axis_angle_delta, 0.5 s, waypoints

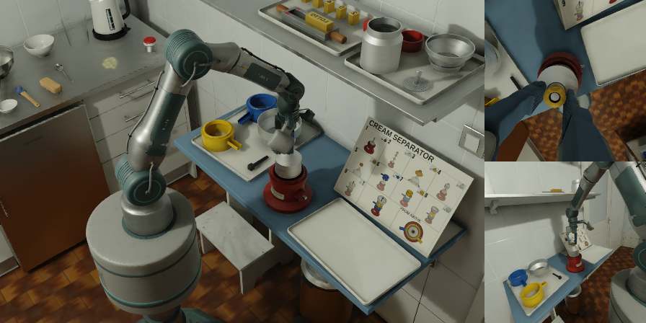R 541 -5 240, 1 -1 -100, -50 -86 0, 34. Base. Camera -201 -1200 1449, 32 67 -67, 89 -46 -4

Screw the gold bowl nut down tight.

position: -0.8 1.6 0.1; rotation: 0.01 0.00 -1.00 62.8; gripper: 2.4
base: 0.0 0.0 0.0
